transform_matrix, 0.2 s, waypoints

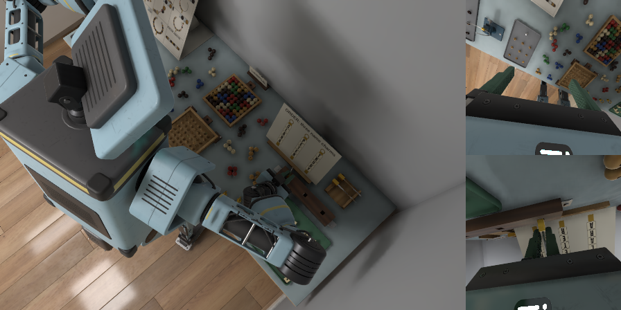R 314 -446 52, 78 -24 -57, 29 96 0, 11. L 381 193 292, 0 0 -100, 0 -100 0, 110. Base. Camera -74 -503 1310, 26 20 -94, 53 -85 -3
right matrix: -0.552 0.285 0.784 0.314 0.161 0.959 -0.235 -0.446 -0.818 -0.004 -0.575 0.052; gripper: 0.011
left matrix: 1.000 0.001 0.000 0.381 0.001 -1.000 0.000 0.193 0.000 0.000 -1.000 0.292; gripper: 0.110
base: 0.000 0.000 0.000

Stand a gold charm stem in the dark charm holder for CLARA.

right matrix: -0.553 0.285 0.783 0.315 0.161 0.958 -0.236 -0.446 -0.817 -0.005 -0.576 0.041; gripper: 0.000
